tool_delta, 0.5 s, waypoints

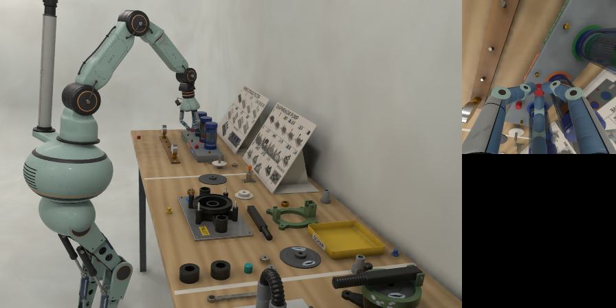R -159 536 2088, 13 99 2, 96 -13 26, 13, tips 0 -14 146, 12 7 146, -13 8 146. Base. Camera 641, 2 30 95, 100 -5 0

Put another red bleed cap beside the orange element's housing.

R502495532499501499488t499510495i487493493m513492493 B500500500
